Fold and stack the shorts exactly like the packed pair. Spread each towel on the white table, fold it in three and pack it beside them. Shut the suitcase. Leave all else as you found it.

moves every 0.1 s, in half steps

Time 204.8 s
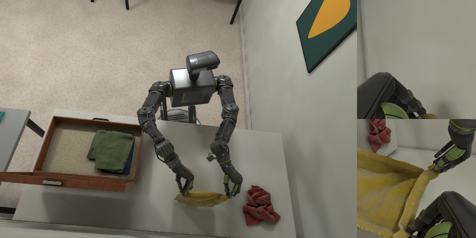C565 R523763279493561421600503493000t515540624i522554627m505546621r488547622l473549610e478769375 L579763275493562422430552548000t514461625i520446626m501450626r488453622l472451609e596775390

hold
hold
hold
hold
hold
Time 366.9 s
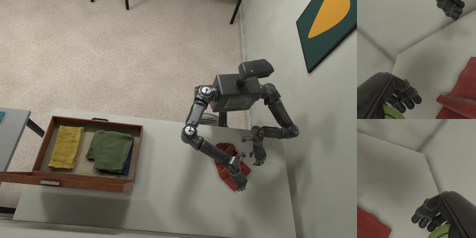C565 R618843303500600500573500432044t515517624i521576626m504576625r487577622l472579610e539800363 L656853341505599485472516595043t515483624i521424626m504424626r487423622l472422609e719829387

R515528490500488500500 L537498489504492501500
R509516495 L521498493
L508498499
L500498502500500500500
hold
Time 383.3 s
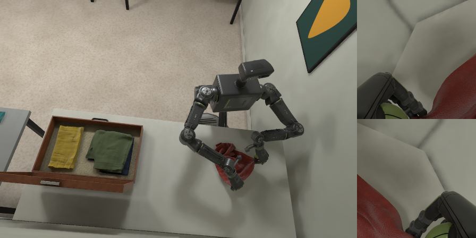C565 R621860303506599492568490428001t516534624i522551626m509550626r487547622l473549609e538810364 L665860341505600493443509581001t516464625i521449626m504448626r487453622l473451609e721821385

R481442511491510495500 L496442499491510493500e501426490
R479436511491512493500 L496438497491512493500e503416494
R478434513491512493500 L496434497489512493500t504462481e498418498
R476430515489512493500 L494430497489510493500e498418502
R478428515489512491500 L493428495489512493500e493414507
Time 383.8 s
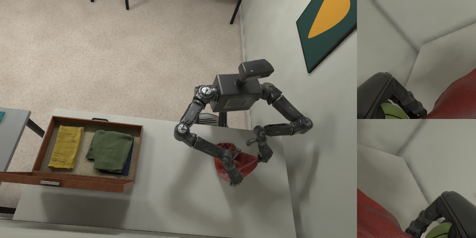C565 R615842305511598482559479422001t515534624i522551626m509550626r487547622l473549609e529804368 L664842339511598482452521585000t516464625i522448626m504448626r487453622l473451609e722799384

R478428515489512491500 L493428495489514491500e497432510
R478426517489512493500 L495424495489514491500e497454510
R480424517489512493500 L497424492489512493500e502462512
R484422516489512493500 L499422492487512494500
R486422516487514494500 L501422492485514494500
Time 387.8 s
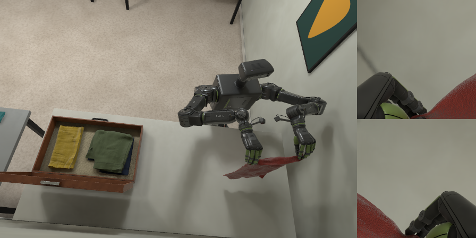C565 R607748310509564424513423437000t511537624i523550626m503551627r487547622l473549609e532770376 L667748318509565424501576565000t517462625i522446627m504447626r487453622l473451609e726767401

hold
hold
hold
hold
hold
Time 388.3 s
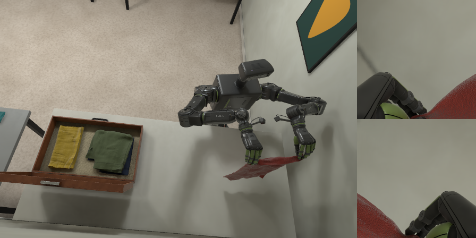C565 R607748310509564424513423437000t511537624i523550626m503551627r487547622l473549609e532770376 L667748318509565424501576565000t517462625i522446627m504447626r487453622l473451609e726767401

hold
hold
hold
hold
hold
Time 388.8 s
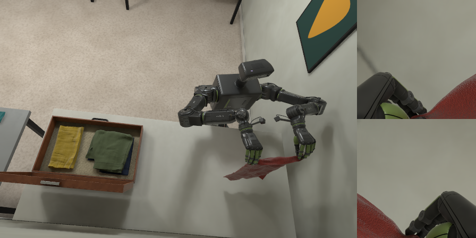C565 R607748310509564424513423437000t511537624i523550626m503551627r487547622l473549609e532770376 L667748318509565424501576565000t517462625i522446627m504447626r487453622l473451609e726767401

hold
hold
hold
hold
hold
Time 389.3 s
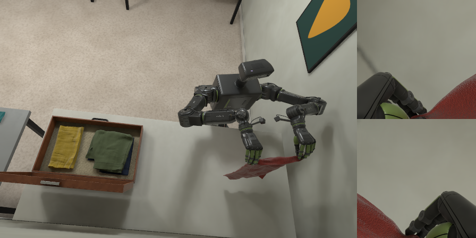C565 R607748310509564424513423437000t511537624i523550626m503551627r487547622l473549609e532770376 L667748318509565424501576565000t517462625i522446627m504447626r487453622l473451609e726767401

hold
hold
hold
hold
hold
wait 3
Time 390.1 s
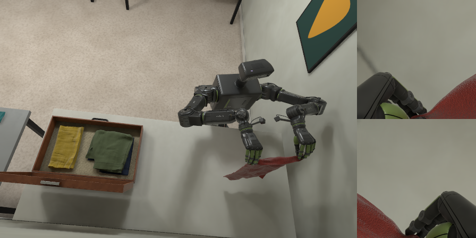C565 R607748310509564424513423437000t511537624i523550626m503551627r487547622l473549609e532770376 L667748318509565424501576565000t517462625i522446627m504447626r487453622l473451609e726767401

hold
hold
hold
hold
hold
B497495497
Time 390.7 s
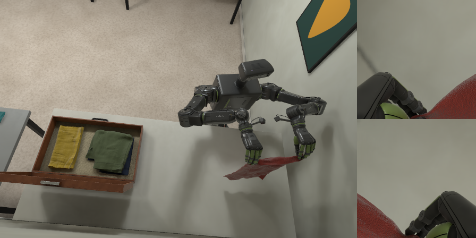C565 R607748310509564424513423437000t511537624i523550626m503551627r487547622l473549609e532770376 L667748318509565424501576565000t517462625i522446627m504447626r487453622l473451609e726767401

B492484490
L493496505500500498500 B485471481
R481496509 B479461474
B474453468
B472448466
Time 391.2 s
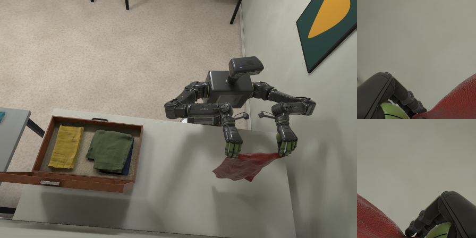C565 R579748319503564423508423436000t511537624i522550626m503551627r487547622l473549609e508770391 L639748322503565424506576565000t517462625i522446627m504448626r487453622l473451609e704766400

B471447465
B473451467
L510500499 B477458471
B482467478
B488478485
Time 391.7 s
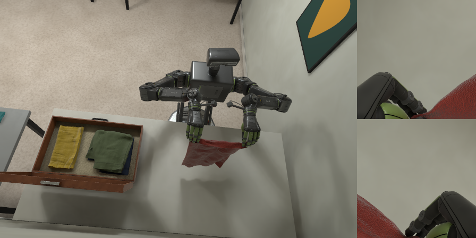C565 R537748337495564423500423436000t511537624i522550626m503551627r487547622l473549609e477770415 L596748332495565424514576563000t517462625i522446627m504448626r487453622l473451609e672767402

B495490494
hold
hold
hold
hold
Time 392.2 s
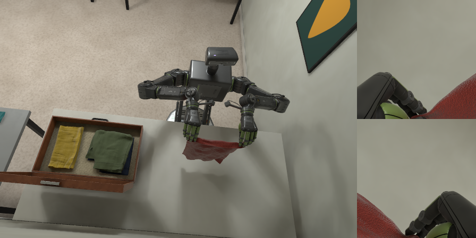C565 R536748337494564424501424435000t511537624i522550626m503551627r487547622l473549609e474770417 L595749332494565424514576564000t517462625i522446627m504448626r487453622l473451609e669767403

hold
hold
hold
hold
hold
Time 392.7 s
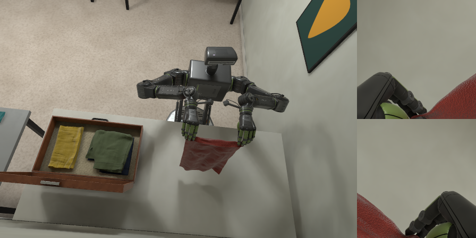C565 R534748338494564424500423436000t511537624i522550626m503551627r487547622l473549609e474770418 L594748333494565424514576563000t517462625i522446627m504448626r487453622l473451609e669767403

L501498504
L499496504
R499496494 L499496494
R500496482498500500500 L501498480498500500500
R502500469 L502500467496500501500
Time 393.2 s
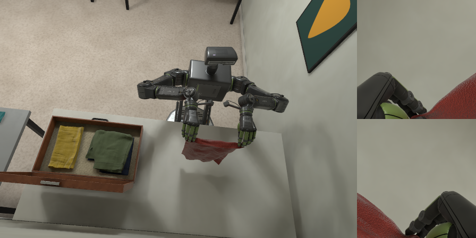C565 R534748336494564423500423436000t511537624i522550626m503551627r487547622l473549609e474771417 L594748331494564424514576563000t517462625i522446627m504448626r487453622l473451609e668767402

R501502462496500501500 L503500461496500501500
R500500458 L500500458496500501500
R500498456496500501500 L500500456496500501500
R502500453494500501500 L500498452494500501500
R501502449e520506481 L501498447494500501500e484508488
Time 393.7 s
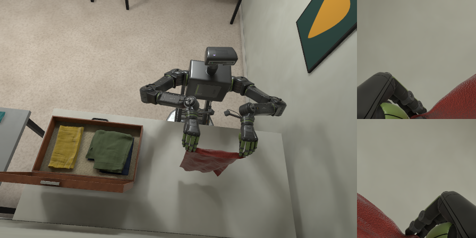C565 R534749323493561421500421438000t511537624i522550626m503551627r487547622l473549609e478773412 L594748318493562422514578560000t517462625i522446627m504448626r487453622l473451609e665770398

R499500446494500501500e522504481 L501502445494500501500e482506486
R498500444e523508479 L498502444494500501500
R498502442494500499500e527510478 L498502442494502501500
R496502440494502499500 L496502440494502501500
R494504442494502501500 L496504442494500501500
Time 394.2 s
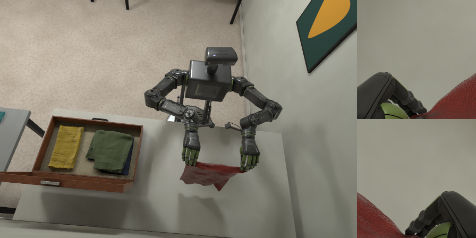C565 R533750306493558419500419442000t511537624i522550626m503551627r487547622l473549609e486775406 L593750301493558419514581557000t517462625i522446627m504448626r487453622l473451609e659773394

R495504444 L495504444494500501500
R495506446496500501500 L495504444
R495508446494500501500 L495506446496500501500
R495508450 L495508450494498501500e460506485
R496508454496500501500 L496510454
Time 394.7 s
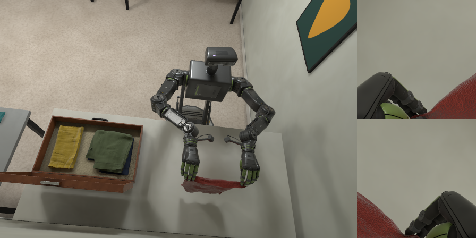C565 R532752290492556417500417444000t511537624i522550626m503552627r487547622l473549609e495778401 L592752285493555417514583554000t517462625i522446627m504447626r487453622l473451609e648776389

R497508460 L497506460496500501500
R497508464496500501500 L497508462496500501500
R498506468 L498506468
R496506472 L496506472496500501500
R498502484498500500500 L498502484
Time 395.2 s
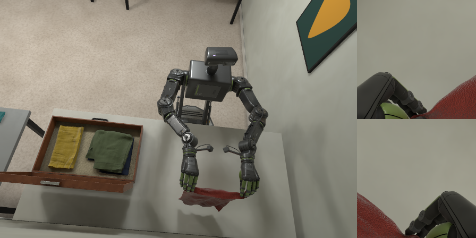C565 R531755279492554416501416446000t511537624i522550626m503552627r487547622l473549609e504779397 L591755274492553416514584552000t517462625i522446627m504447626r487453622l473451609e638778387

hold
hold
hold
hold
hold
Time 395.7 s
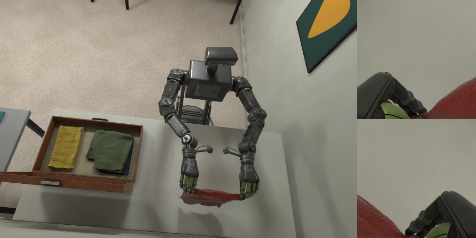C565 R531755279492553416501416446000t511537624i522550626m503552627r487547622l473549609e505779397 L591755273493553415513585552000t517462625i522446627m504447626r487453622l473451609e637778387

hold
L501498504
hold
hold
hold
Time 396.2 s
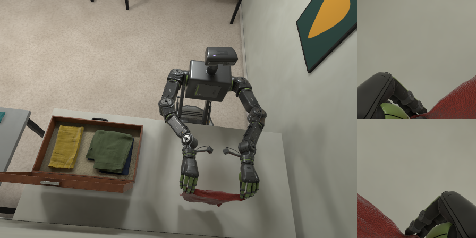C565 R531755278492553416501416446000t511537624i522550626m503552627r487547622l473549609e505779397 L591755273493553415513585552000t517462625i522446627m504447626r487453622l473451609e637778386

hold
hold
hold
hold
R501508508 L501508508502500500500
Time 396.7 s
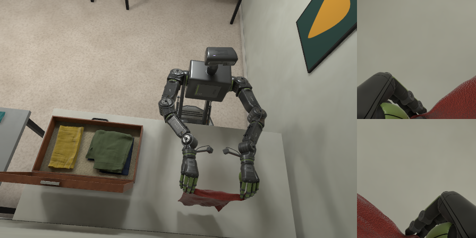C565 R531755278492553416501416446000t511537624i522550626m503552627r487547622l473549609e505779397 L591755273493553415513585552000t517462625i522446627m504447626r487453622l473451609e637778387

R502520512502500500500 L502520512
R500526516504500499500e476510505 L502528516502500500500
R500528518 L501528520504500499500
R501528522504500499500 L501526524506500499500
R501526526506500499500 L501524526506500499500
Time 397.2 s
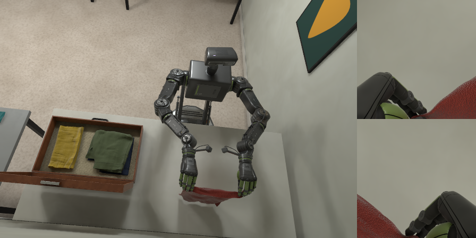C565 R531762282492556417500417444000t511537624i522550626m503552627r487547622l473549609e498783398 L591762277493556417514583555000t517462625i522446627m504448626r487453622l473451609e644781386

R503522534508500499500 L504524532508500499500e529504504
R503524538510500499500 L503524538508500499500e533500508
R504522544510500499500 L504522544508500499500
R504522548510500499500 L504522548510500499500
R505524550510500499500 L505524550512500500500
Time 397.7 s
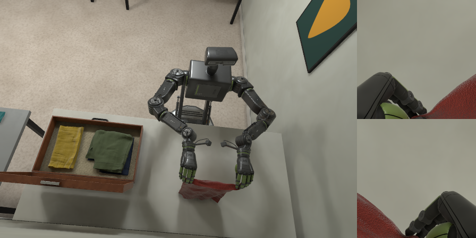C565 R532769293493562422499422438000t511537624i522550626m503551627r487547622l473549609e489784401 L592769287493562422514578561000t517462625i522446627m504448626r487453622l473451609e654782388

R505526550512500498500e472500516 L505524552512500500500
R504528548512500498500t508536483 L505528550512500498500
R502530548512500500500 L504530548512502498500
R504534546514500500500 L504534544514502498500
R504536544514500498500 L504538544514500498500e521500509
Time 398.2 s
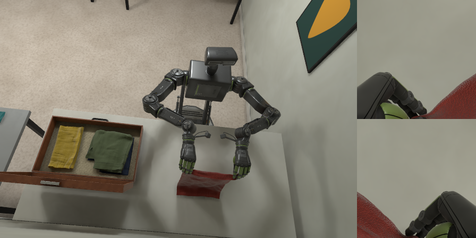C565 R533778306493570429499429430000t511537624i522550626m503552628r487547622l473549609e481786405 L593778300493570429515571569000t517462625i522446627m504448626r487453622l473451609e663784391

R504538542514500498500 L504538544514500498500
R504540544514500498500 L504538544514500498500
R504540542512500498500 L504540542514500498500
R503538540512498500500e482504513 L503540540512500498500
R501538540514500500500 L505538540512500498500
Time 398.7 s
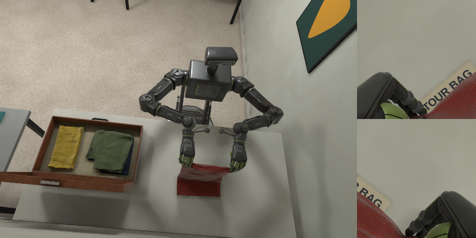C565 R534790317495578438498438422000t511537624i522550626m503552628r487547622l473549609e476788408 L594790312494578438516562577000t517462625i522447627m504448626r487453622l473451609e669786394

R503536540514500498500 L503538540514500498500
R503536538514500498500 L503536538514500498500
R503536534514500500500 L503536534514500498500e509500505
R502534532514500500500 L502534532514500498500
R502530532512500498500 L502530532512500498500
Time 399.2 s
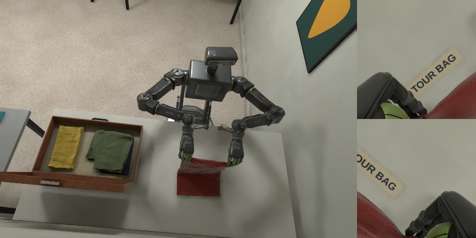C565 R535801327495586448498448414000t511537624i522550626m503551627r487547622l473549609e473790409 L595801321495585448516552584000t517462625i522447627m504448626r487453622l473451609e672787395

R502530530510500499500 L502530530512500498500
R504528528510500499500 L504528528512500498500
R503526526510500499500 L503526526510500499500
R501524524510500499500 L503524524508500499500
R501520520508500501500 L501520520508500499500
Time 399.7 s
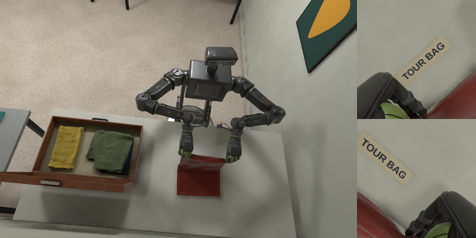C565 R536809334496590456497456410000t511537624i522550626m503551627r487547622l473549609e471792410 L596809329496590456517544588000t517462625i522447627m504448626r487453622l473451609e674789396

R502516518508500501500 L500516518508500499500
R502510512 L500510512
hold
hold
hold
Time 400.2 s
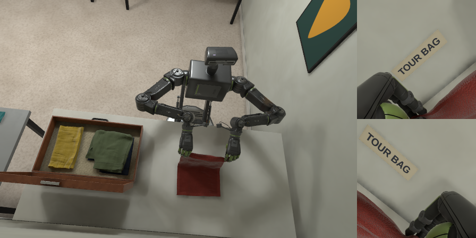C565 R536812336496591460497460409000t511537624i522550626m503551627r487547622l473549609e470793411 L596812331497591460517540590000t517462625i522447627m504448626r487453622l473451609e675790396

hold
hold
L500496502
hold
hold
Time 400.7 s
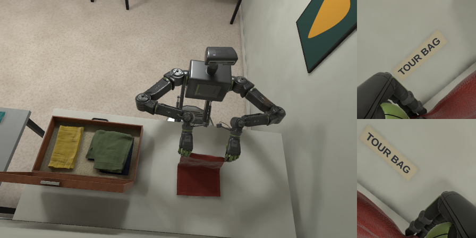C565 R536812336496591460497460409000t511537624i522550626m503551627r487547622l473549609e470793411 L596812331497591460517540590000t517462625i522447627m504448626r487453622l473451609e675790396

hold
hold
B499500500
B490500500
B475501499
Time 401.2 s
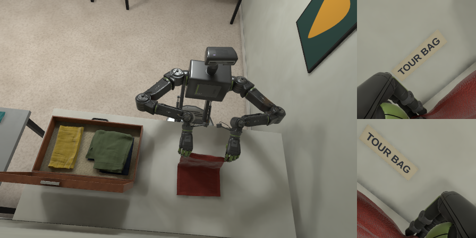C565 R536812337496592460497460408000t511537624i522550626m503551627r487547622l473549609e471793412 L596812331497592460517540590000t517462625i522447627m504448626r487453622l473451609e675790398

B461501499
B453501499
B455501499
B466501499
L498508484 B483501500
